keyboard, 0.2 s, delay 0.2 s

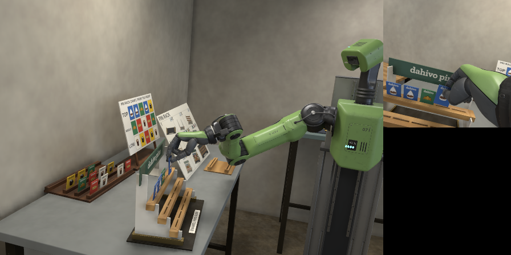R -35 367 1046, -46 84 -29, -88 -39 27, 0, tips 21 51 119, 20 62 126, 5 34 76, -9 33 67. Base. Camera 552, 2 23 97, 100 -7 0

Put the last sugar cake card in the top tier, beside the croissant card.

-
